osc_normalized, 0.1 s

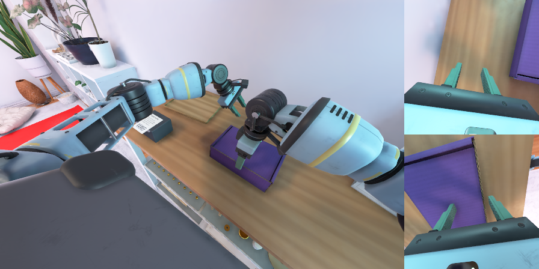R 499 75 83, 1 1 -100, -100 8 -1, 75. L 723 191 105, 37 -49 -79, -89 6 -45, 45. Base. Head 34 46. Camera 193 46 474, 58 39 -72, 56 -83 0

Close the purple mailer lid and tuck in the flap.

[0.051, 0.019, 0.090, 0.095, 0.027, -0.001, 0.36, -0.004, 0.152, 0.039, 0.047, -0.062, 0.031, 0.46, 0.000, 0.000, 0.000, 0.000, 0.000]
